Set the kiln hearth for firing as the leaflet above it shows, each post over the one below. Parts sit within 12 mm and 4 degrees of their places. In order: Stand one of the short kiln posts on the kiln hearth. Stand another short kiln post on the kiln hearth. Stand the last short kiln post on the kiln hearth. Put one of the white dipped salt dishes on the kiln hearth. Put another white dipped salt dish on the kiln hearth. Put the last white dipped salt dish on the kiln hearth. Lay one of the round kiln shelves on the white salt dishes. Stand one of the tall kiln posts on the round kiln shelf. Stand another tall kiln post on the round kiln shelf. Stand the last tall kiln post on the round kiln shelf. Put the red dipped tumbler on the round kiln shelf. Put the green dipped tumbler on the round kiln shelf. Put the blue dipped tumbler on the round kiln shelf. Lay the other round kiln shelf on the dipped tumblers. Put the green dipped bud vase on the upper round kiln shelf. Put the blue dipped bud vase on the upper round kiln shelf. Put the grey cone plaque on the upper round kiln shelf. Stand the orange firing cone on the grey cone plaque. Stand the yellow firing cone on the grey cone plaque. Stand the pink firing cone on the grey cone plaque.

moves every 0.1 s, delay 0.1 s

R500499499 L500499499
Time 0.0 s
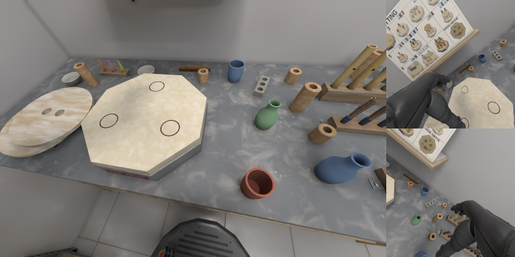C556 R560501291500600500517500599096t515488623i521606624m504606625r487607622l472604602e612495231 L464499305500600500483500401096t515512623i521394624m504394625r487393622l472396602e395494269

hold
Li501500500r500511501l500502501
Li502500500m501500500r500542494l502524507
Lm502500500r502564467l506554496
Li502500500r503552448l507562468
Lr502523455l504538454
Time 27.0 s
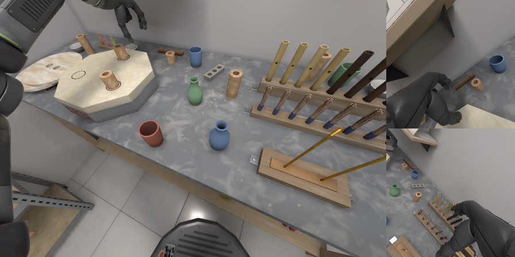C556 R560501291500600500517500599096t515488623i521606624m504606625r487607622l472604602e612495231 L444549392507598517462519410063t515492624i524415626m506414625r490459566l479460559e403526292

L545527515501487500500
L539524513501488500500e535502513
L530518510501490500500
L517510506501493499500
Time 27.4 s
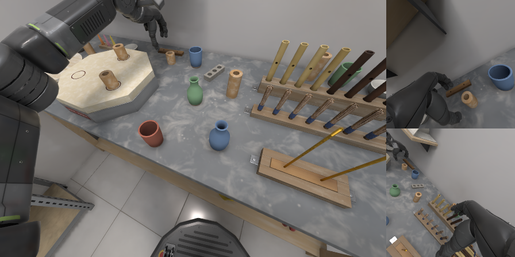C556 R560501291500600500517500599096t515488623i521606624m504606625r487607622l472604602e612495231 L461560399504598519478520405063t515492624i524415626m506414625r490459566l479460559e415528298

L507503502
L500500499501499500500
hold
hold
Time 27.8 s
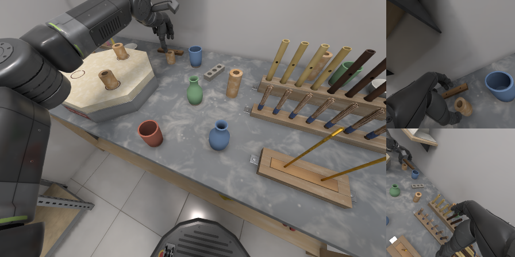C556 R560500290500600500517500599096t515488623i521606624m504606625r487607622l472604602e612495230 L465562401504598520484521404063t515492624i524415626m506414625r490459566l479460559e420528299

hold
hold
hold
L499499499
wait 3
L499506498t500495500i500505500m500505500
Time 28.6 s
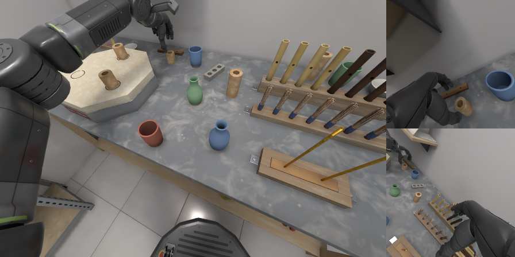C556 R560500290500600500517500599096t515488623i521606624m504606625r487607622l472604602e612495230 L465562401504598521484521404063t515492624i524415626m506414625r490459566l479460559e420528299

L499514498499499500500
L499520498m500505500
L500521499t500496500i500505500m500505500
L499520499t500496500i500505500m500505500
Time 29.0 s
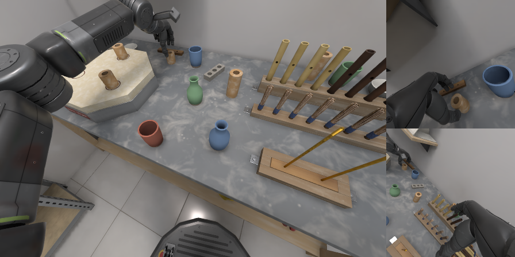C556 R560500290500600500517500599096t515488623i521606624m504606625r487607622l472604602e612495230 L465568401503598520485520403054t515488624i524419626m506419625r490459566l479460559e419530299

L499518499t500496500i500505500m500505500
L500510499t500496500i500506500m500505500
L500503498t500496500i500506500m500504500
Lt500496500i500506500m500504500
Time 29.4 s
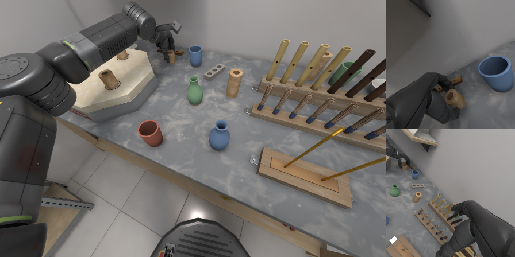C556 R560500290500600500517500599096t515488623i521606624m504606625r487607622l472604602e612495230 L465575401503598520485520403044t515484624i524425626m506425625r490459566l479460559e418534299

Lt500496500i500506500m500504500
Lt500496500i500501500m500504500
Lt500499500m500504501
Lt500501500m500504501
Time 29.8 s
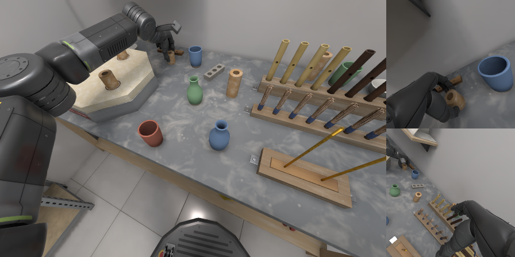C556 R560500290500600500517500599096t515488623i521606624m504606625r487607622l472604602e612495230 L465575401503598520485520403035t515480625i524430626m506430625r490459566l479460559e418534299

Lt500497499i499504499m500500499l500501500
Lt501492499i499506499m500502498r500500499l500500499
Lr500500497l500500497
Lt501491499m500503499
Lt501490498i499506499m500504499r500500497
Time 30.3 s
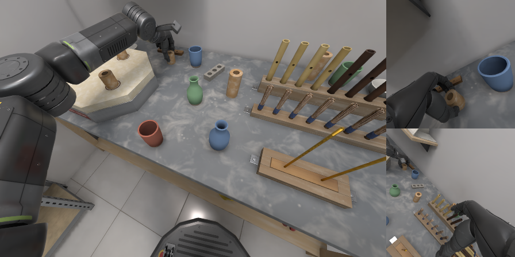C556 R560500290500600500517500599096t515488623i521606624m504606625r487607622l472604602e612495230 L465575401503598520485520403033t515479624i524431626m506431625r490460565l479460558e418534299

Lr500500497l501499498
Lt501489498i499507498m500505499l501499498
Lr500500497l500499498
Lr500500497l500500498
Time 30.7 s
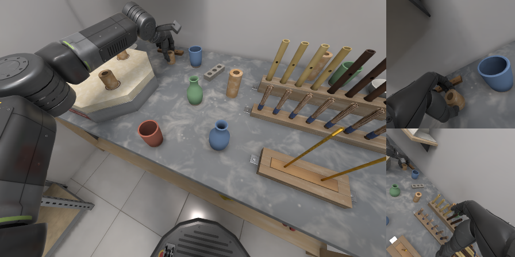C556 R560500290500600500517500599096t515488623i521606624m504606625r487607622l472604602e612495230 L465575401503598520485520403032t515479624i524431625m506432625r490460561l479460555e418534299

L500497499t500488498i499507499l500500498
L499488498500501500500r500499498l500499498
L497476497500503500500i499508499l500499498
L489464492500505500500r499499498e491485495
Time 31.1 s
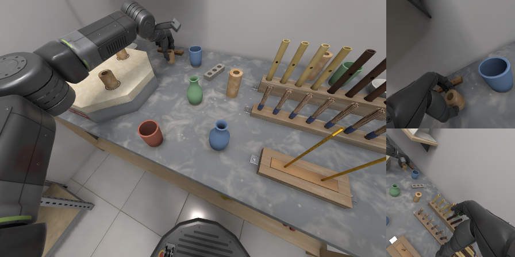C556 R560500290500600500517500599096t515488623i521606624m504606625r487607622l472604602e612495230 L465572400504598520484520403032t514479624i524431626m506432625r490459558l479459552e418533299

L480457486500506500500t502486497i499508498r499499499e481482491
L471455481500507500500t502485497m500505499e472483486
L466458478500508500500i499508498r500498499
L461462477500508500500
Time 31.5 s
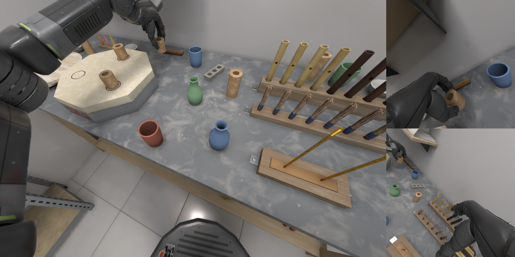C556 R560501290500600500517500599096t515488623i521606624m504606625r487607622l472604602e612495230 L458559396505598520477520405032t514479624i524432626m506432625r490458557l478458551e411527296

L459465475499507500500m500505498
L456469474499507501500
L454471474499507501500
L452476474500507500500
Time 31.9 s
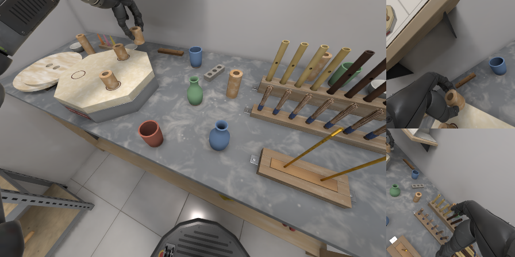C556 R560501291500600500517500599096t515488623i521606624m504606625r487607622l472604602e612495231 L440544385506598518466520408032t514479624i524432626m506432625r490457556l478458551e397524288

L452479474500507500500e473499478
L450484474499508500500
L450487474499508500500
L448494474499508500500
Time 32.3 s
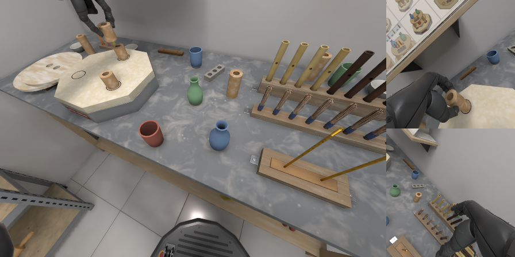C556 R560501291500600500517500599096t515488623i521606624m504606625r487607622l472604602e612495231 L420536375508598517456519412032t514479624i524432626m506432625r490457556l478458551e386524279

L448500474499507500500
L449508475499508501500
L451514475499508501500
L456523478499508500500
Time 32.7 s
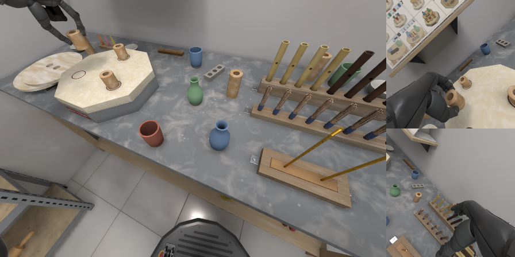C556 R560501291500600500517500599096t515488623i521606624m504606625r487607622l472604602e612495231 L400538365510598516447518417032t514479624i524432626m506432625r490457556l478458551e377528271

L464529481500508500500e486512483
L477530487500507500500
L488525492500505501500
L497515497
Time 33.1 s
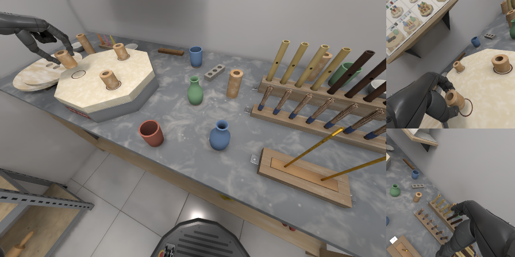C556 R561501291500600500517500599096t515488623i521606624m504606625r487607622l472604602e613495231 L387549358511598515439518423032t514479624i524432626m506432625r490457556l478458551e372533263

hold
hold
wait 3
L502498499500501500500
Li499509497m500504499
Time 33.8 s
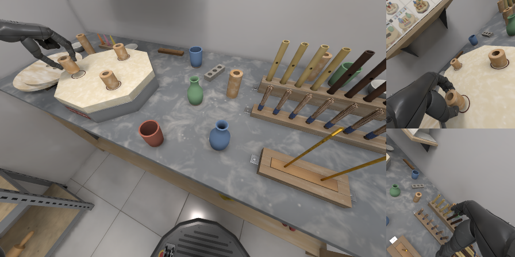C556 R561501291500600500517500599096t515488623i521606624m504606625r487607622l472604602e613495231 L386552358511598514438518424032t514479624i524432626m506432625r490457556l478458551e371535263

hold
hold
L501499499499500499500
L502500499498500499500
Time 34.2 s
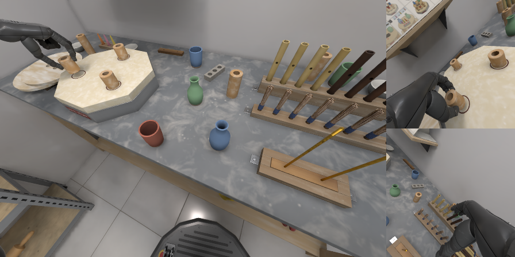C556 R561501291500600500517500599096t515488623i521606624m504606625r487607622l472604602e612495231 L386552358511598514437518424032t514479624i524432625m506432625r490457556l478458551e371535263

L502503499497500498500t503484497
L501505499497499498500
L500506499
L501506499
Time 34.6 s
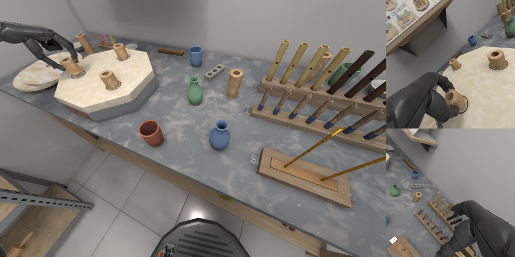C556 R561501291500600500517500599096t515488623i521606624m504606625r487607622l472604602e612495231 L387554358513599511438517423032t515478624i524432625m506432625r490457556l478458551e372535264

L501504499
hold
hold
hold
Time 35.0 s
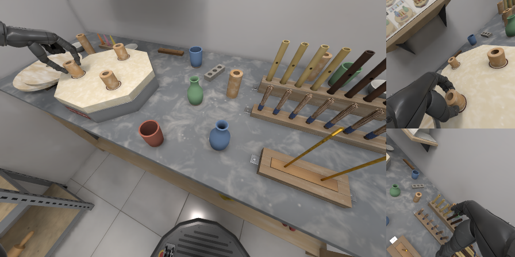C556 R561501291500600500517500599096t515488623i521606624m504606625r487607622l472604602e612495231 L387556358514599510438517423031t515478624i524432625m506432625r490457556l478458551e372536264

L501499498
L501500498499501500500
L500501499
L500502500
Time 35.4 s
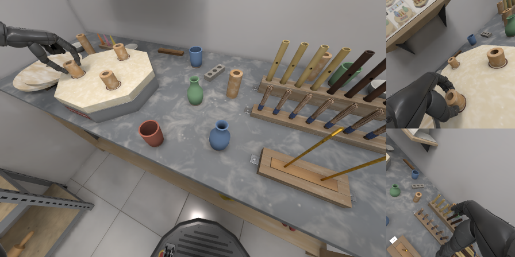C556 R561501291500600500517500599096t515488623i521606624m504606625r487607622l472604602e612495231 L387556358514599510438516423031t515478624i524432625m506432625r490457556l478458551e372536264

L501498499
L501498499
hold
Lt501485496
